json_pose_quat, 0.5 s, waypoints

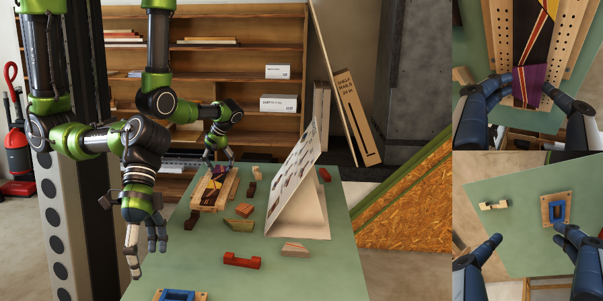R 418 -344 183, 10 -1 -100, -26 96 -4, 83, tips 0 -50 145, 12 49 146, -12 49 147. L 108 487 45, 8 10 -99, -93 -34 -11, 45, tips 0 31 145, 12 -31 147, -12 -31 146. Base. Camera 929 -946 650, -46 83 -31, 88 48 -1
{"right": {"position": [0.418, -0.344, 0.183], "rotation": [0.048, -0.133, 0.990, -0.014], "gripper": 0.083, "thumb": [0.000, -0.050, 0.145], "index": [0.012, 0.049, 0.146], "middle": [-0.012, 0.049, 0.147]}, "left": {"position": [0.108, 0.487, 0.045], "rotation": [0.063, -0.819, 0.570, -0.002], "gripper": 0.045, "thumb": [0.000, 0.031, 0.145], "index": [0.012, -0.031, 0.147], "middle": [-0.012, -0.031, 0.146]}, "base": [0.000, 0.000, 0.000]}

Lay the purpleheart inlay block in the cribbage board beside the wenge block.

{"right": {"thumb": [0.000, -0.050, 0.146], "index": [0.012, 0.050, 0.146], "middle": [-0.012, 0.050, 0.147]}, "left": {"position": [0.109, 0.488, 0.039], "rotation": [0.002, -0.821, 0.571, -0.003], "gripper": 0.030, "thumb": [0.000, 0.015, 0.141], "index": [0.012, -0.017, 0.144], "middle": [-0.012, -0.018, 0.143]}}
